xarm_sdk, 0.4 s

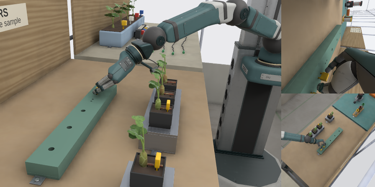R 575 -669 874, -9 -73 -67, 99 -11 -1, 19, tips 15 23 124, 16 70 125, 6 44 74. Base. Camera 1291 -438 1199, -90 -12 -41, -16 99 5
arm.set_servo_cartesian([574.7, -669.3, 874.2, -179.3, 47.6, 84.3])
arm.set_gripper_position(171)
arm.move_thumb(15.0, 22.8, 124.2)
arm.move_index(15.7, 70.2, 125.5)
arm.move_middle(5.8, 44.0, 74.5)
base.move(0.0, 0.0, 0.0)

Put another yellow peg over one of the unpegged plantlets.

arm.set_servo_cartesian([576.2, -669.2, 875.0, -179.3, 47.7, 84.3])
arm.set_gripper_position(101)
arm.move_thumb(15.0, 27.8, 124.2)
arm.move_index(14.7, 65.2, 125.5)
arm.move_middle(6.1, 44.0, 74.0)
base.move(0.1, 0.0, 0.0)
